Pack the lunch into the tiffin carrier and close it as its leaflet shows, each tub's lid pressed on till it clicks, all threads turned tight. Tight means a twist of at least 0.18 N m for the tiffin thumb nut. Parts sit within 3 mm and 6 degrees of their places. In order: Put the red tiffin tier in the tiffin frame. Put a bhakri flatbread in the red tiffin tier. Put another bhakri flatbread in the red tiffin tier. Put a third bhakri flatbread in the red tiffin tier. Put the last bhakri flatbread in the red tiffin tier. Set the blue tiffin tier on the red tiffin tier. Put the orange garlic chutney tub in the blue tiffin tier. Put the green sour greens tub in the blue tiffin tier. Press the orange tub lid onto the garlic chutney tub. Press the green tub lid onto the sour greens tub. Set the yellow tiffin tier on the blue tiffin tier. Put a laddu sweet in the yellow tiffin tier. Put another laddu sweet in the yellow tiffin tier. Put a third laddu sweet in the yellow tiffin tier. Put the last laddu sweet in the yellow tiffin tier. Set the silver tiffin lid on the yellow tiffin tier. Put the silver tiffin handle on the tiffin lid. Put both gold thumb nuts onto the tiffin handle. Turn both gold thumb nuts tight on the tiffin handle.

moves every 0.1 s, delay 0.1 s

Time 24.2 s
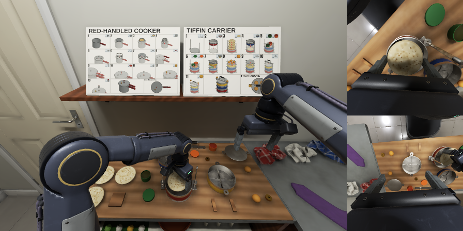C531 R575580335500600500400500499110e584537258 L510637340499600499430500571095e459543292 E500531

L499502504
hold
hold
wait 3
L498499498
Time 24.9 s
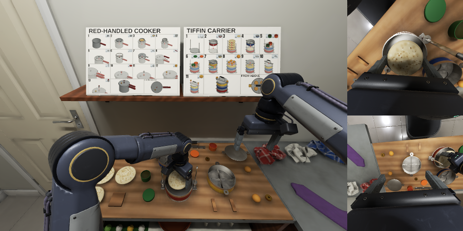C531 R575579335500600500400500499110e584537259 L510638341500600500429500571095e459543293 E500531

hold
L499499499
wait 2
L500504499
L500509500500499499500
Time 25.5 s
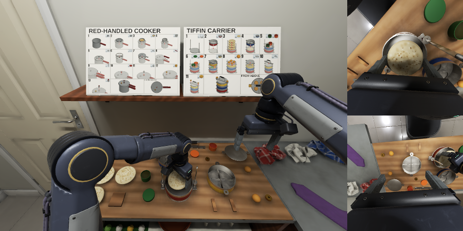C531 R575580335500600500400500499110e584537259 L509638341500600500429500571095e459543293 E500531

L500519500
L500525500
L500522499
L499514499
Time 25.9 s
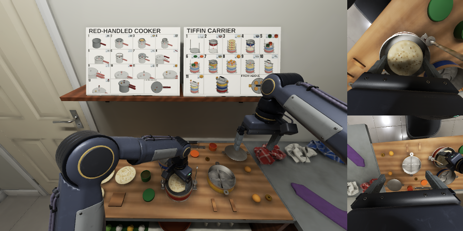C531 R575580335500600500400500499110e584537258 L510646341500600500429500570095e462546296 E500531

L499506499
hold
hold
L499499499500500500510
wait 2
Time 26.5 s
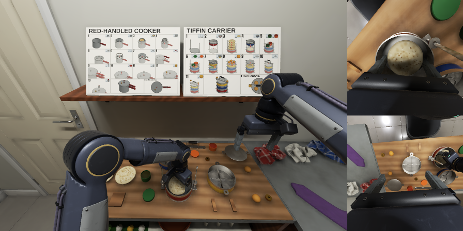C531 R575579335500600500400500499110e584537258 L510649341500600500429500570095e462546297 E500531

hold
hold
hold
L500489499
L500477499
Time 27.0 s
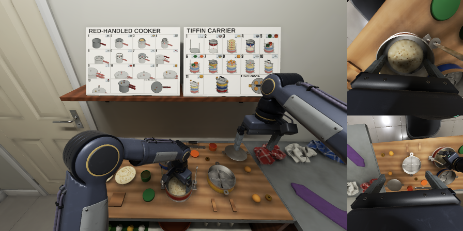C531 R575580335500600500400500499110e584537258 L510649341500600500429500570105e462546297 E500531

L499466499
L498463499
L490466498
L480475496500500500505
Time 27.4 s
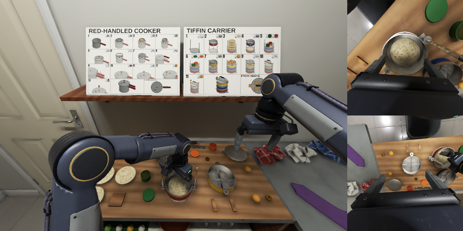C531 R575580335500600500400500499110e584537259 L509635341501600500429500570105e457542291 E500531

L465484493
L454489491
L447493491
L446497490
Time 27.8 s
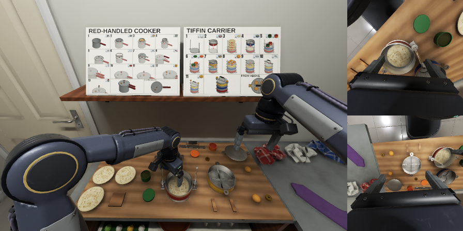C531 R576579335500600500400500499110e584537259 L494628339501600500429501570110e445538282 E500531

L446500490
L447503490
L447505490
L447508490
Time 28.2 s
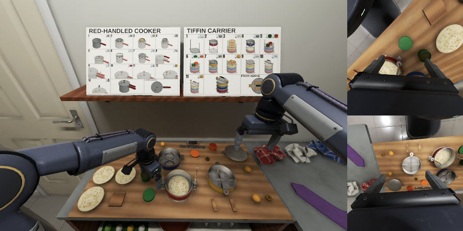C531 R576579335500600500400500499110e584537259 L475629335501600500429501570110e436537275 E500531

L449510490
L449513490
L448515490
L449516490
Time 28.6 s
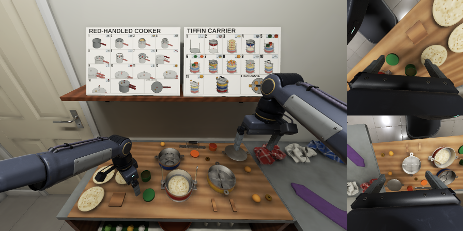C531 R576579335500600500400500499110e584537259 L450634331501600500429501570110e428537265 E500531

L450516490500499501500
L449515491
L448513490
L449511490
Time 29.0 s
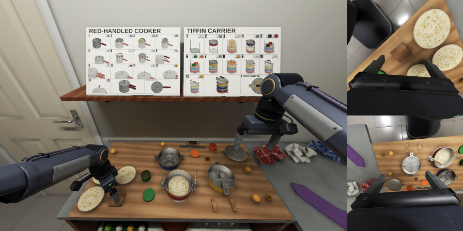C531 R576579335500600500400500499110e584537259 L431640327500600500428500570110e426537263 E500531

L451510491
L454510491
L462510493
L473509494
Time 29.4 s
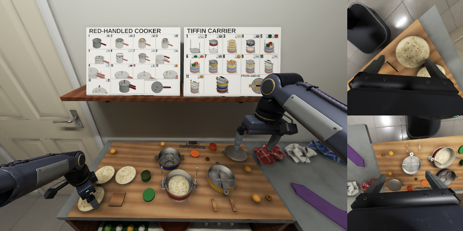C531 R576579335500600500400500499110e584537259 L408645323500600500428500570110e424538264 E500531

L487504497
hold
hold
hold
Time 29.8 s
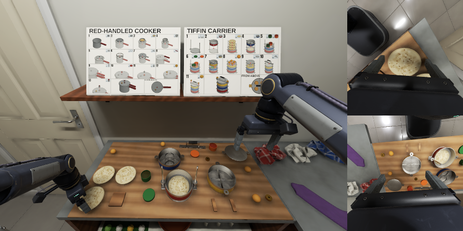C531 R576579335500600500400500499110e584537259 L403647322500600500428500570110e423539265 E500531

hold
hold
L502500500
hold
hold
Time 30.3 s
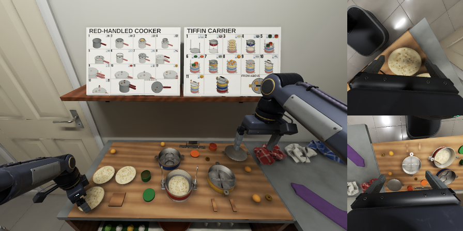C531 R576579335500600500400500499110e584537259 L404647322500600500428500570110e423539265 E500531

hold
L499504498
L497508498
L498513498
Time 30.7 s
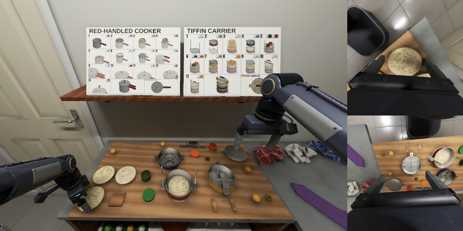C531 R576579335500600500400500499110e584537259 L403649322500600500428500570110e423539266 E500531

L500514500
L505509504
L508502508
L510499510
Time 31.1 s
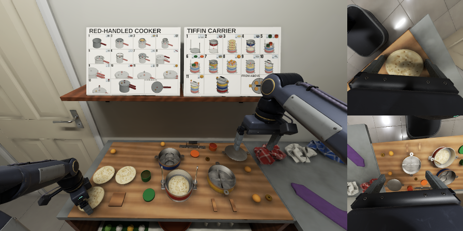C531 R576579335500600500400500499110e584537259 L405653324500600500428500570110e423540270 E500531

L509499508
L506499504
hold
hold
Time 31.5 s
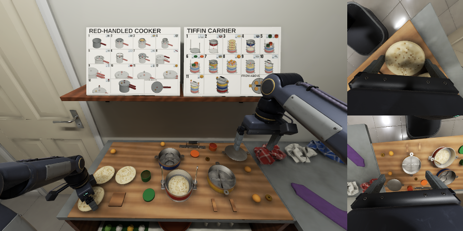C531 R576579335500600500400500499110e584537259 L407653326500600500428500570110e423540272 E500531

L500500499500500500484
hold
hold
hold
hold
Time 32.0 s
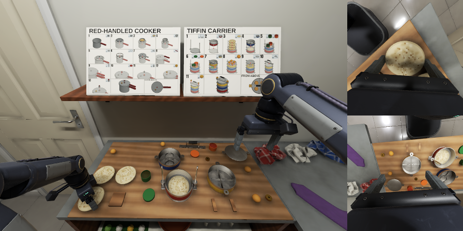C531 R576579335500600500400500499110e584537259 L407653326500600500428500570101e423540272 E500531

hold
hold
hold
hold
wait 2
